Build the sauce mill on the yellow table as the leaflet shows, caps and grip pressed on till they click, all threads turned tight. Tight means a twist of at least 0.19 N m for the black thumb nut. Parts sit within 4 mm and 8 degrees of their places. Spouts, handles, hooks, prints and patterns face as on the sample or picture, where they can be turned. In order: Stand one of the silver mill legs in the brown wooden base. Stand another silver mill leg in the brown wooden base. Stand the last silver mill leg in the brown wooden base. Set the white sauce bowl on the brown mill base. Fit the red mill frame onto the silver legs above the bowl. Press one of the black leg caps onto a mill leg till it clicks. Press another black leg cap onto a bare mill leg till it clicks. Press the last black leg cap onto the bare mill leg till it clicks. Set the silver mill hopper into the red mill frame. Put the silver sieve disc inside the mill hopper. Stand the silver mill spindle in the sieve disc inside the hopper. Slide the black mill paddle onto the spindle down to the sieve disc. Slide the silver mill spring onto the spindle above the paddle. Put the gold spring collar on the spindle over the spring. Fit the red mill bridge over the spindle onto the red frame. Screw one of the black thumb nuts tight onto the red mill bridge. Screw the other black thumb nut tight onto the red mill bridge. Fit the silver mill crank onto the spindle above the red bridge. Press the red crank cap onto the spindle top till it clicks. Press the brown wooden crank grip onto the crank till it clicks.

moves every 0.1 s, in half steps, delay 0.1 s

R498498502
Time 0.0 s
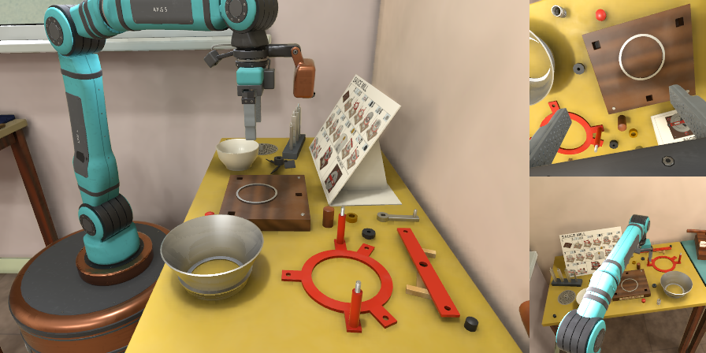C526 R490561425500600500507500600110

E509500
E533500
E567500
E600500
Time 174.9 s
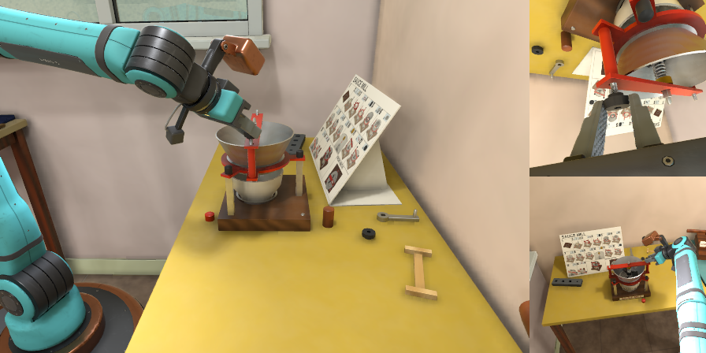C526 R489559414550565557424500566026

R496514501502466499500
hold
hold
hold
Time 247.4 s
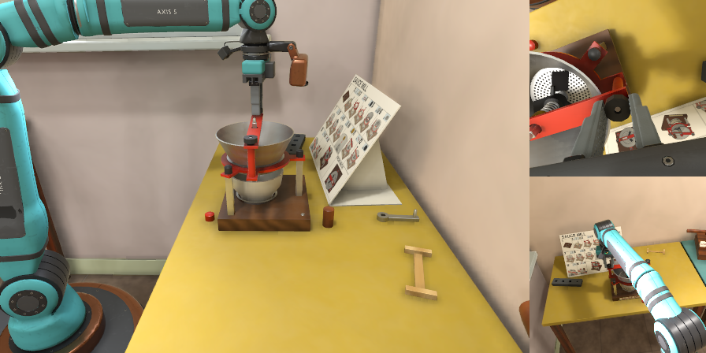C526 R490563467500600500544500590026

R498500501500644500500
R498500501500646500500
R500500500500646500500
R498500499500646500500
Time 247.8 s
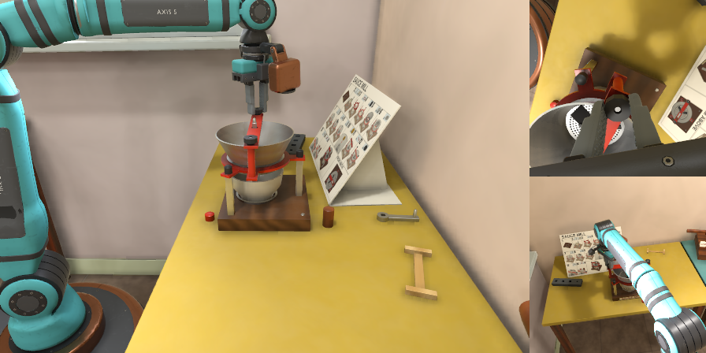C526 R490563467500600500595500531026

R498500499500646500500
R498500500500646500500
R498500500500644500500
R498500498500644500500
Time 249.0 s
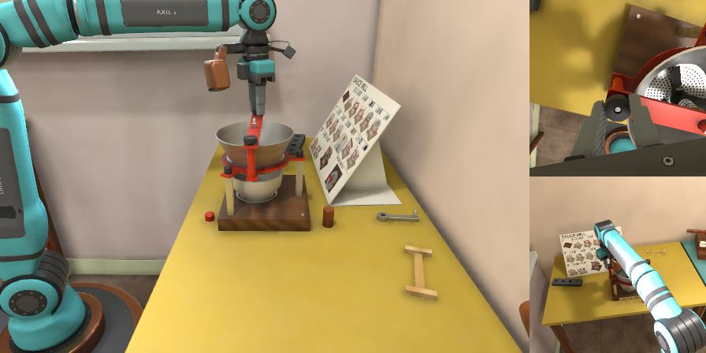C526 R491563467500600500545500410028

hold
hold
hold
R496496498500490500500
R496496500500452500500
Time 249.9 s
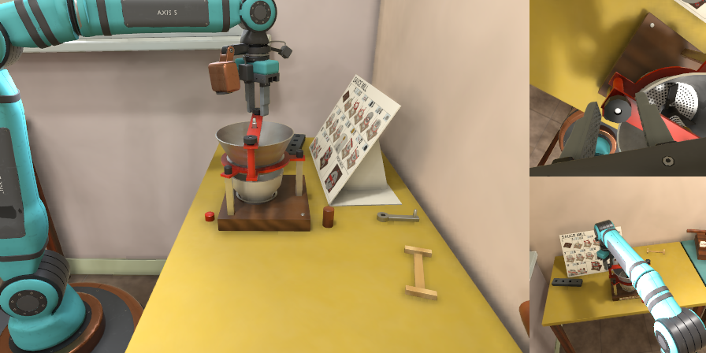C526 R491563467500600501587501450040

R496496500499358498500
R496498501499356498500
R496498501500356498500
R496498500500356500500
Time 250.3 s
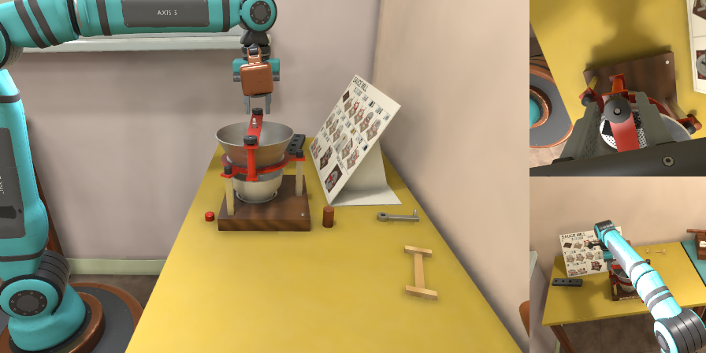C526 R490563467500600500596500527040

R496496499500356500500
R496496498500356500500
R496496499501356498500
R496496498502356499500
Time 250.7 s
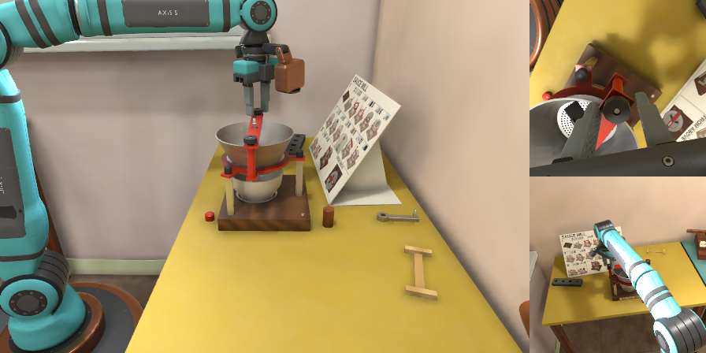C526 R490563467499600500547500588040

R496498500502356499500
R496498499500356500500
R496498498500356500500
R496498498500356500500
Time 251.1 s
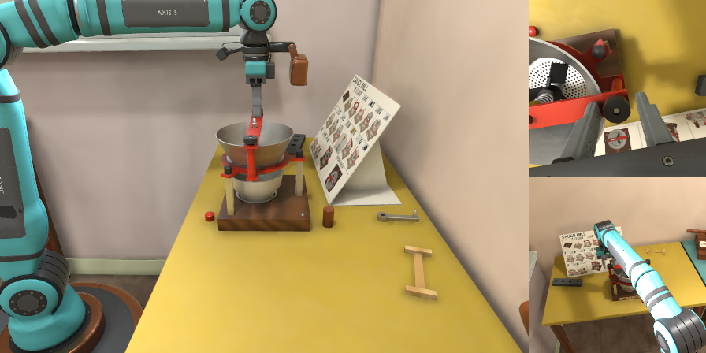C526 R490563467499600500469500595040

R496496499501356498500
R498496499501356498500
R498496499500358500500
R499498498500358500500
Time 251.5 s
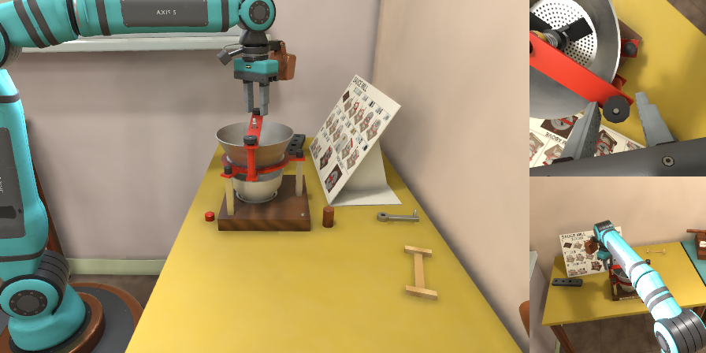C526 R490563467500600499415501553040

R499498498501356502500
R498498499500356500500
R498498498500356500500
R498498498500356500500
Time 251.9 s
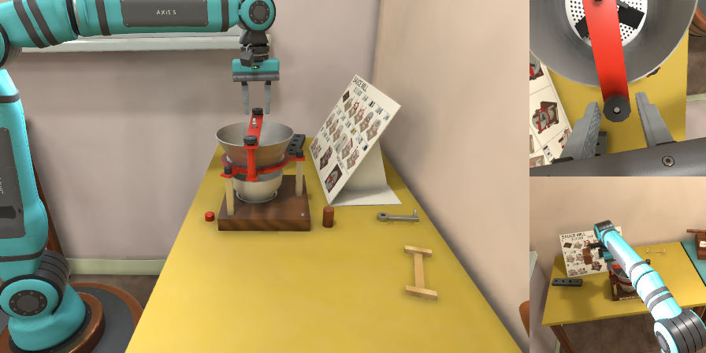C526 R490563467501600500406500467040

R498498499500356500500
R498498499500356500500
R497496500500356500500
R497496500500358500497
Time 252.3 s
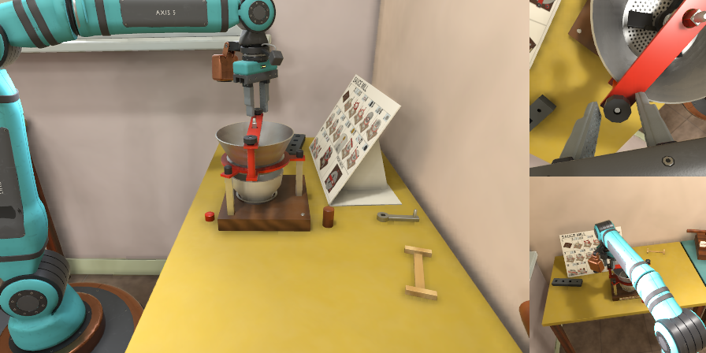C526 R490563466501600500458501409040

R497496499498388501500
R498498500498432500497
R498498500
R498498500500490500497
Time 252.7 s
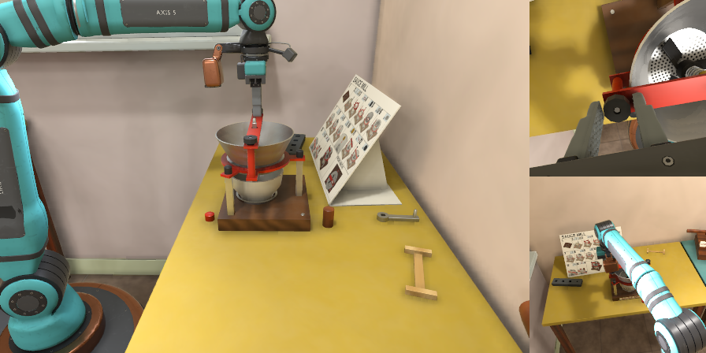C526 R490563466500600500505500400034

hold
R496496500500500500497
hold
R496496500500500500497
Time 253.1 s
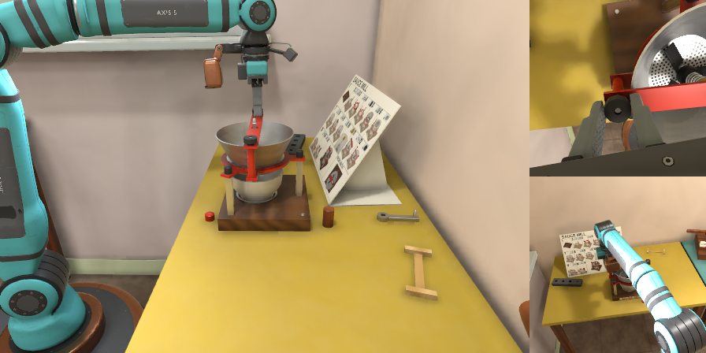C526 R490563467500600500507500400028

hold
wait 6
R496494498500544498500
R496496498500590498500
R496496498500624500500
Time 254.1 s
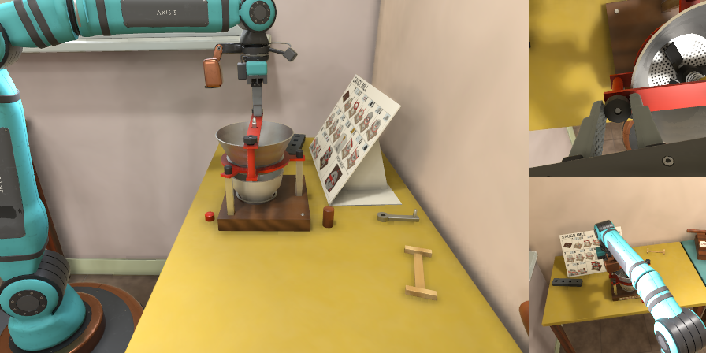C526 R490563466500600500489500401028

R496496498500638500500
R496496499500642500500
R496496500500644500500
R496496501500644500500
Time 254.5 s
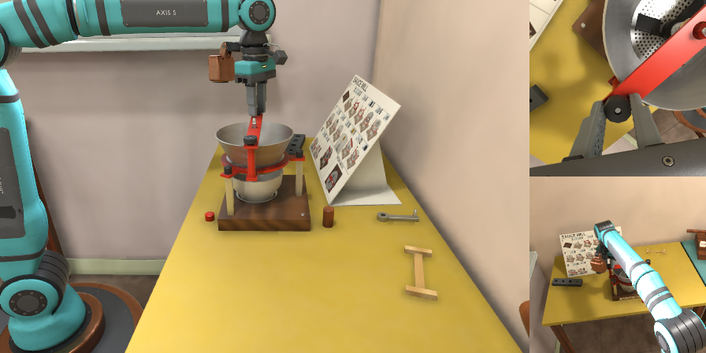C526 R490563466500600500429500430028

R497496500500644500500
R496496500500644500500
R496496501500646500500
R496496500500648500500
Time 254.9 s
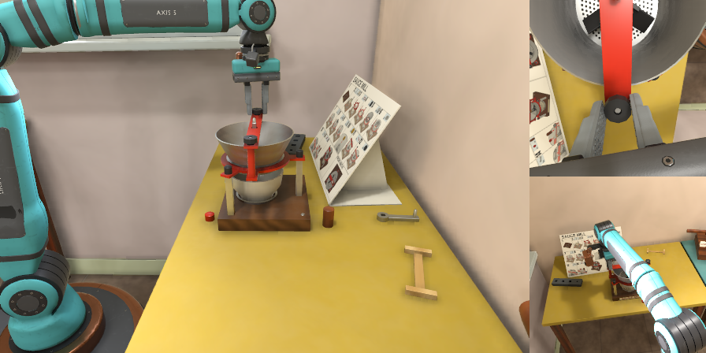C526 R490563466500600500401500512028

R496496500500650500500
R496496501500650500500
R498496501500650500500
R499496501500650500500
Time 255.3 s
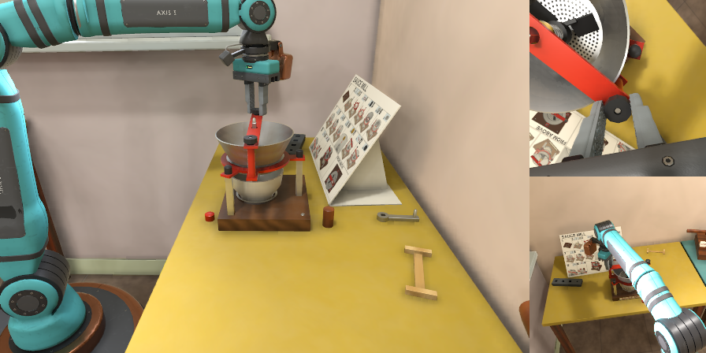C526 R490563467499600500442500582028

R497496500500652500500
R497496501500652500500
R498496500500652500500
R498496500500650500500
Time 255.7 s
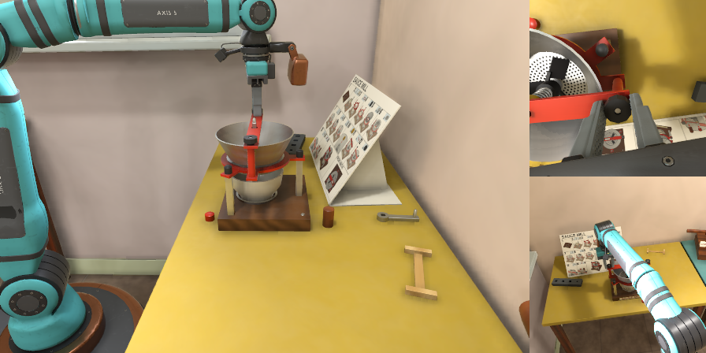C526 R490563467499600500512500599028

R498496500500650500500
R498496501500622500500
R497496500500576500500
hold
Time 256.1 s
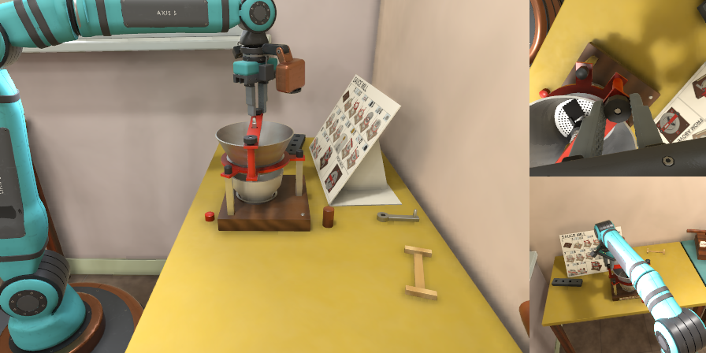C526 R490563467500600501580500560028

hold
hold
hold
R497496501500540500500
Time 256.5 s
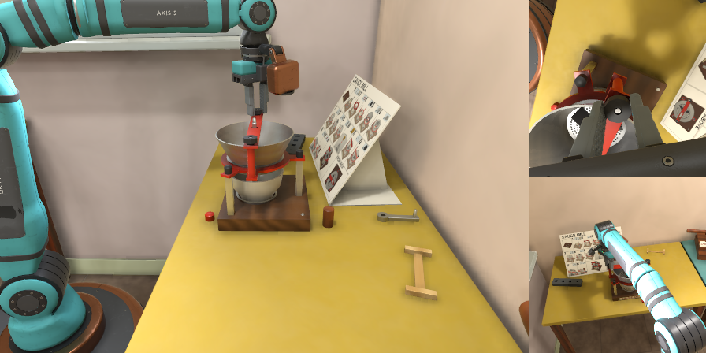C526 R490563467500600501583500556028

R498496499500578500500
R498496499500608500500
R498496499500620500500
R498496499500624500500
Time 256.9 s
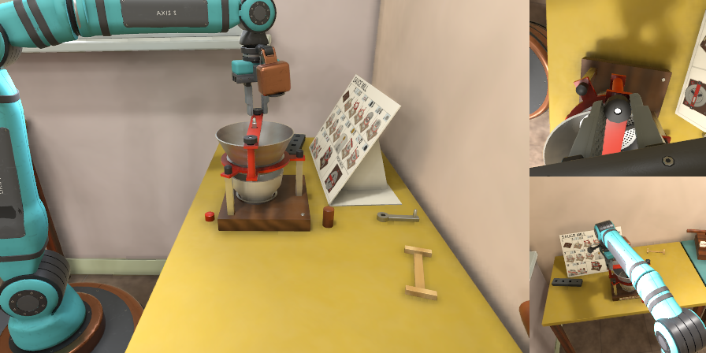C526 R490563467500600501598500518028

R498496500500618500500
R498496498500586500500
R498496499500550500500
R497496499500520500497
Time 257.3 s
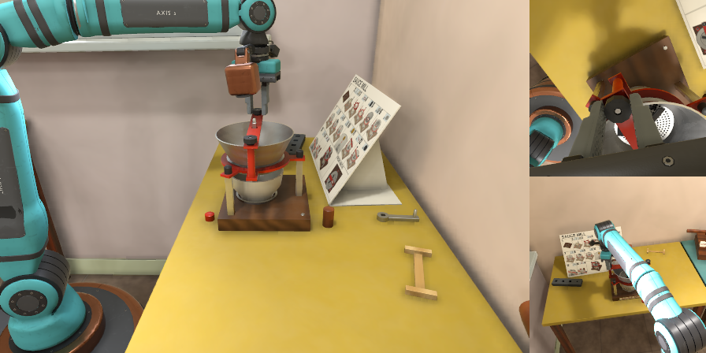C526 R491563467500600500592500461027

hold
R497496499500502500497
hold
hold
hold
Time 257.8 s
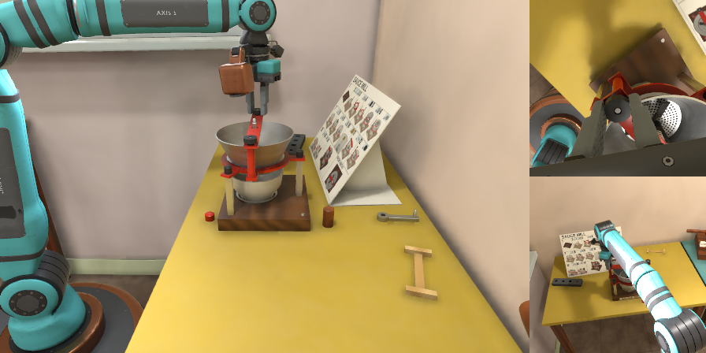C526 R491563467500600500590500456026

R497496499500546500494
R497496499500588500500
R496498500500588500500
R496498498500556500500
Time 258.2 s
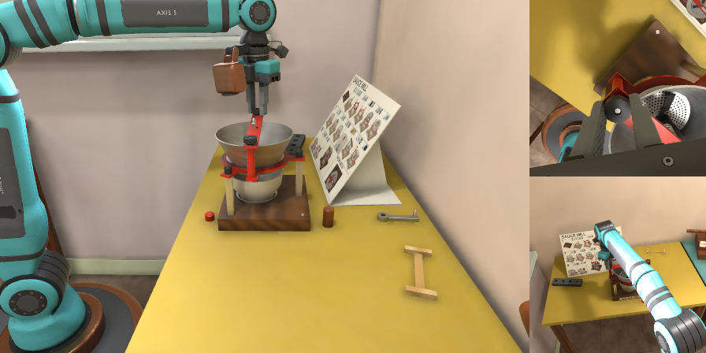C526 R491563467500600500570500429027

R496496499500524500500
R497498497500508500504
hold
hold
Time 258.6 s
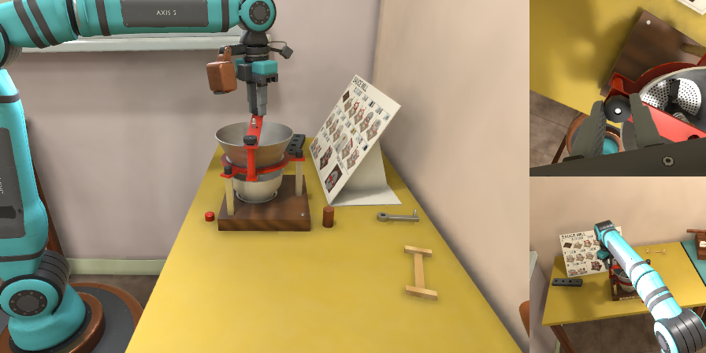C526 R491563466500600500563500422027

R497498500
hold
hold
R496496499500500500512
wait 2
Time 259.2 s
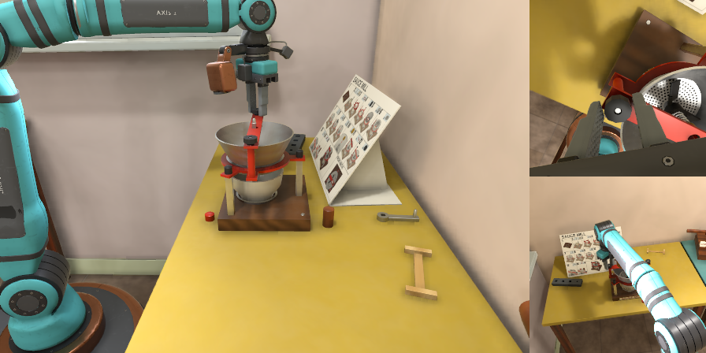C526 R490563466500600500563500422039

R498498499
R498498499500480500500
R497498500500440500500
R497498500500400500500
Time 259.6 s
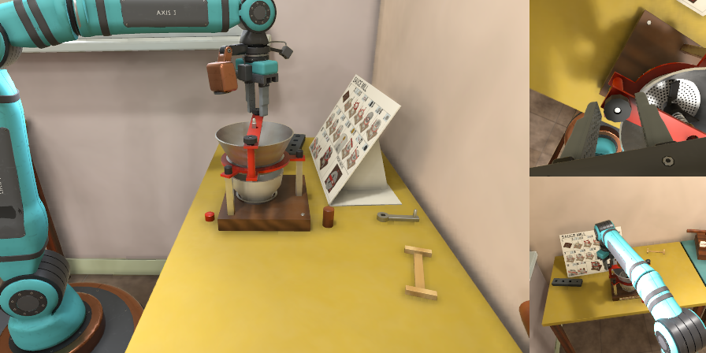C526 R490563466500600500570500429039

R497496500500374500500
R498496501500364500500
R498496501502360499500
R496498501502358499500
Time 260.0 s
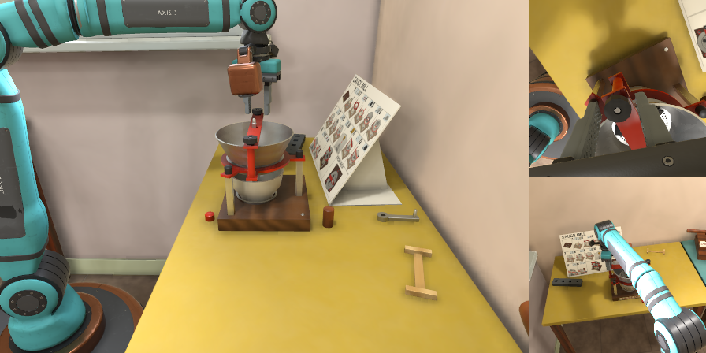C526 R491563467499600500600501503039

R496498500500358498500
R496498500500358498500
R496496501501360498500
R496496500500360500500
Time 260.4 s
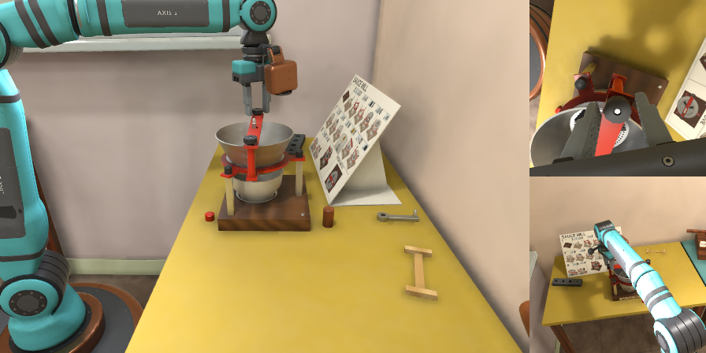C526 R490563467499600500569500573039

R496496499500360500500
R496498498500378500494
R497498499502420499500
R496498499502460499494
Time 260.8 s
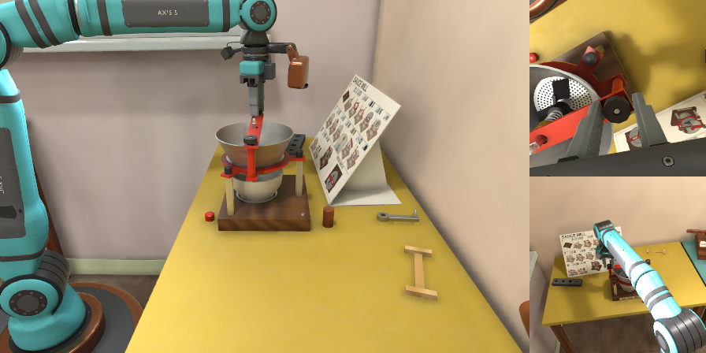C526 R490563467499600500517500599033

hold
R498496500500496500494
R498496500
hold
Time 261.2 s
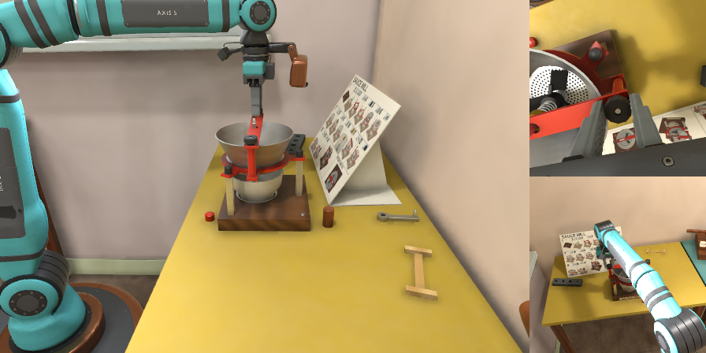C526 R490563467499600500511500599027

hold
R498498500500546500500
R498498500500588500500
R498498500500588500500
R497498499500556500500
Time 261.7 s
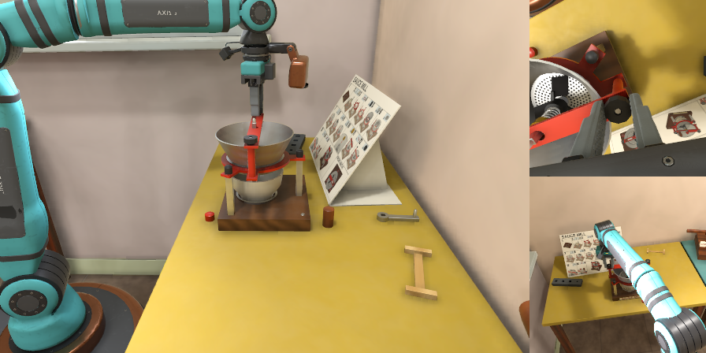C526 R490563467499600500543500590027

hold
hold
hold
hold
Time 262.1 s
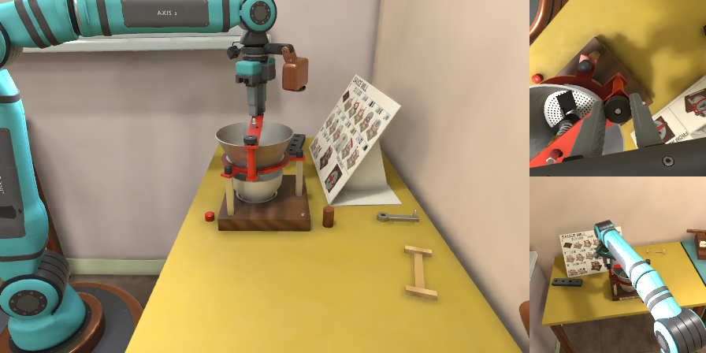C526 R490563467499600500552500586027

R497496499500546500500
R497498499500588500500
R497498499500588500500
R497498500500556500500
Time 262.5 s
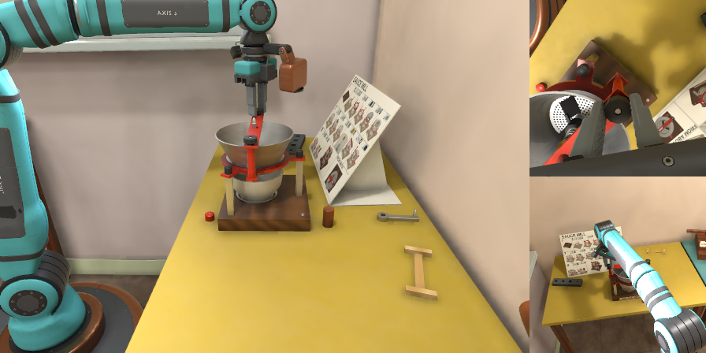C526 R490563467499600501577500564027

hold
hold
hold
hold
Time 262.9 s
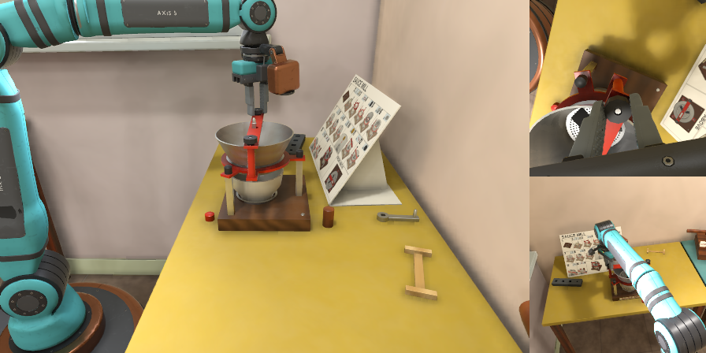C526 R490563467499600501583500556027

R498496499500546500500
R498498499500588500500
R498498499500588500500
R496498498498556499500
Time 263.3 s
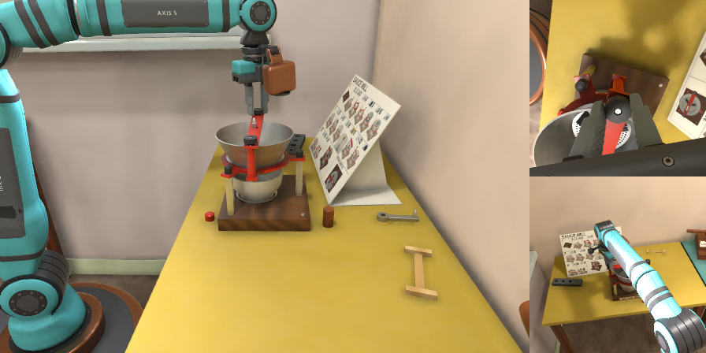C526 R491563467500600501595500531027

hold
hold
hold
hold
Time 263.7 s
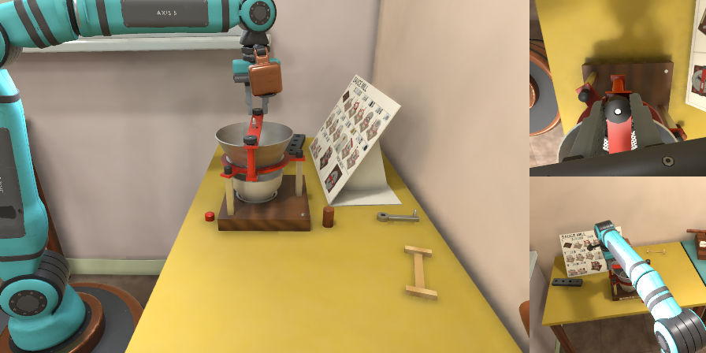C526 R490563467500600500599500515027

R498498500500546500500
R498498498500588500500
R498498498500588500500
R496498498500556500500
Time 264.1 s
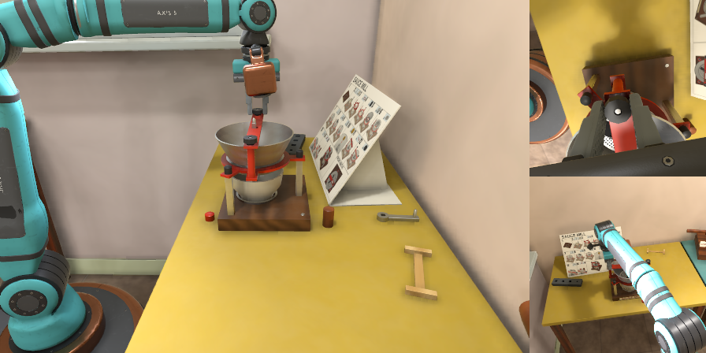C526 R491563467500600500599500483027

R496498499500526500500
hold
hold
hold
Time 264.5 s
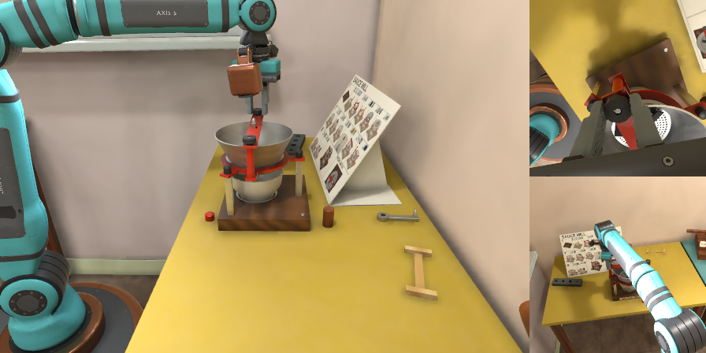C526 R491563467500600500596500473027

hold
R498498499500502500512
hold
hold
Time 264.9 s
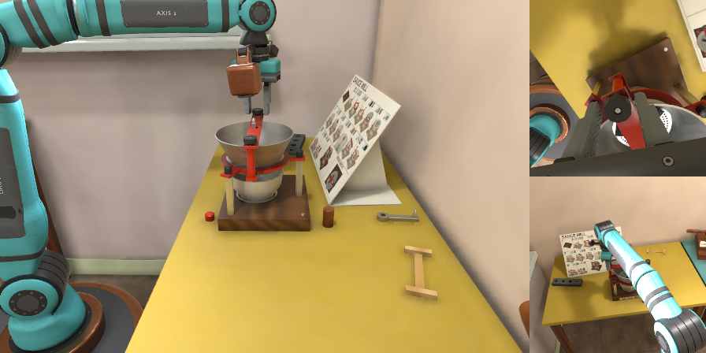C526 R491564467500600500596500472039

hold
R496496501
hold
hold
hold
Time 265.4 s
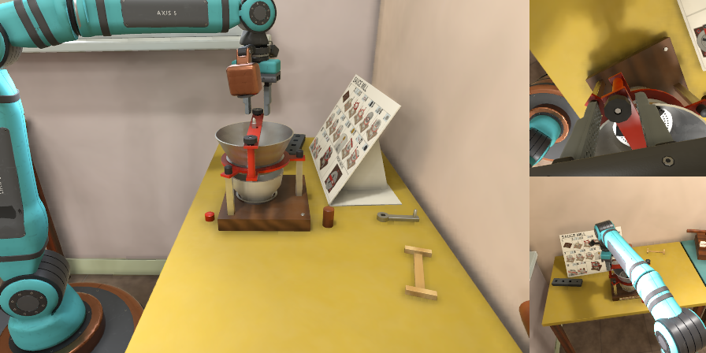C526 R490563467500600500596500472039

R503474495500496500500
R512452490499490498500
R538438474500470494500
R567440457499448488500
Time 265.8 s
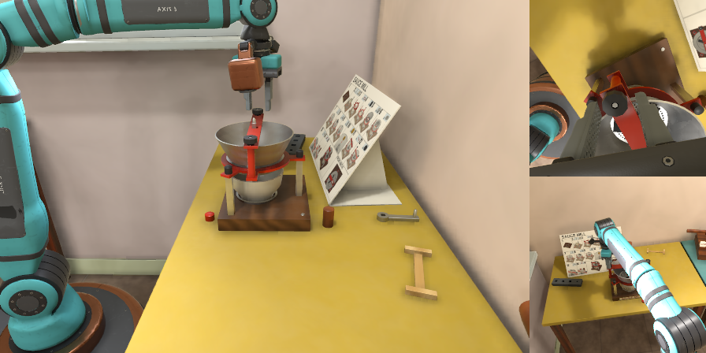C526 R493558465501600500597499477039

R593450441498428484500
R605460433495420481503
R609470429493416480500
R609476427491416479500
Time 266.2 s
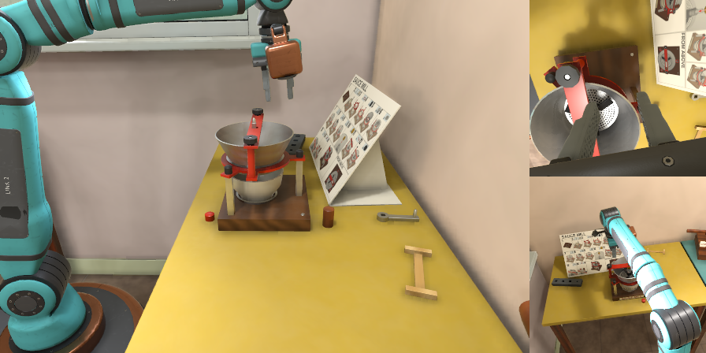C526 R509551456509600501598491519042

R612486428490414480500
R611496429486414479500
R611506428483416479500
R612514429483416478500
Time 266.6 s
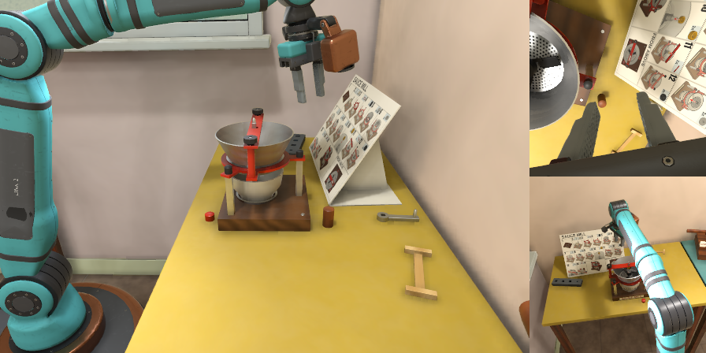C526 R527550444519598502577484562042

R611524429481418479500
R613534427480418478500
R612544429476418478500
R609558429474420478500
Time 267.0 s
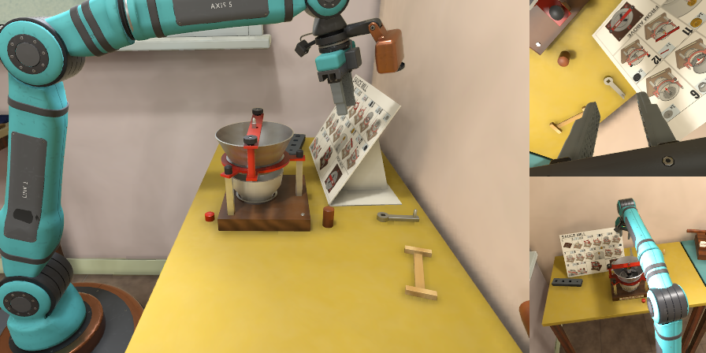C526 R547556432530595503533487593042

R603580434474424478500
R592602439474434480500
R568626454480450485500
R545642468486466489500
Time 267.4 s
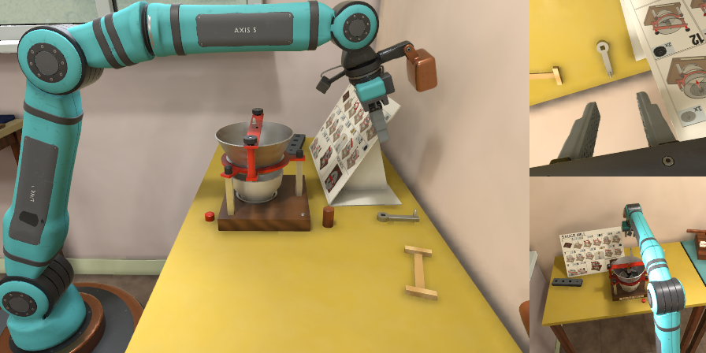C526 R562573422539592503498498600042

R523650485492480494500
R509644493
R500622498
R498592498
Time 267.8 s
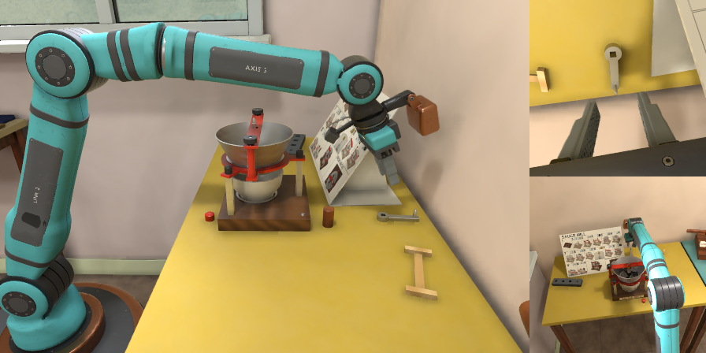C526 R564596421540592503492500600042

R496556499
hold
hold
hold
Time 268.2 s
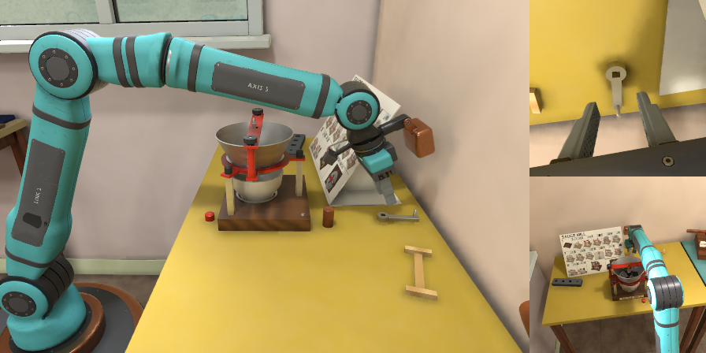C526 R564601421540591503492500600042

hold
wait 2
R500514500
R500532502
R500552502
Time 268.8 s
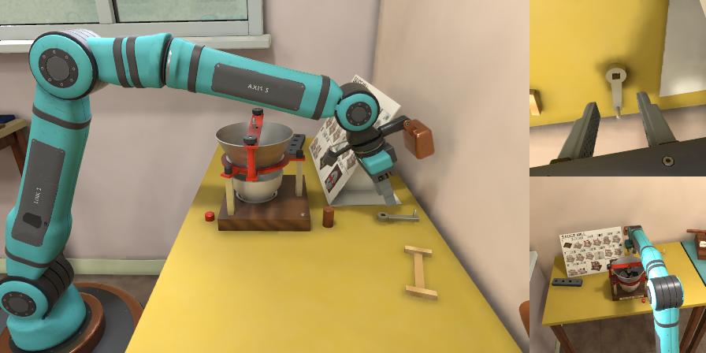C526 R564603421540592503492500600042

R500560502
R498554502
R498542502
R498522500
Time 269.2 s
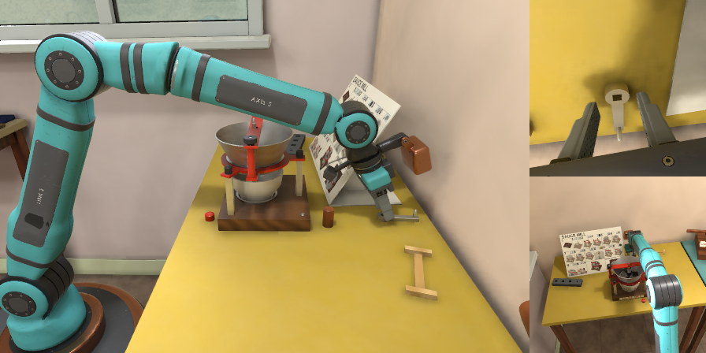C526 R564613422540592503492500600042

hold
hold
hold
R496498500500500500460
R496498500500500500460
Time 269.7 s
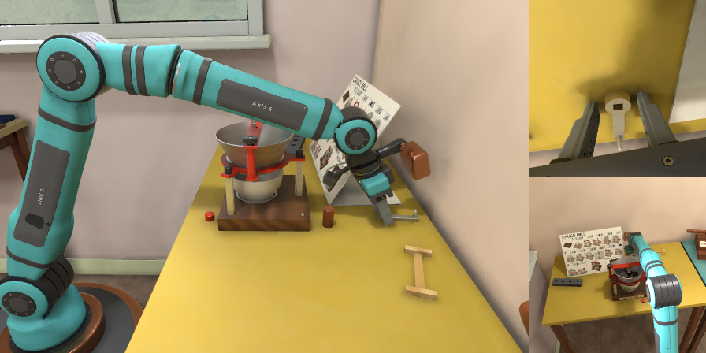C526 R564614422540591503492500600042

R498496500500500500466
R498496500
hold
hold
R498470500
